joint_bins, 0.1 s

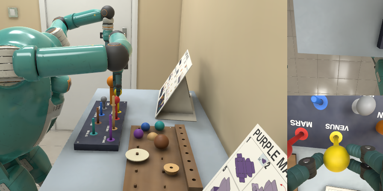R joints 116 13 -70 89 92 -94 1, 365 154 121, 1 0 -100, -15 99 0, 28, tips 0 -22 145, 12 22 146, -12 22 146. L joints 133 132 -93 126 -72 104 -67, 283 460 216, 0 0 -100, 0 -100 0, 126, tips 0 75 145, 12 -74 147, -12 -74 147. Torso joints 419. Base. Camera 482 -1042 508, 0 95 -32, 100 1 3

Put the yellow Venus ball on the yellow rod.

127 128 127 128 127 129 128 26 128 128 128 128 128 128 128 128 128 128 128 128 128 128 128 128 255 128 128 128 128 128 128 128 128 128 128 128 128 128
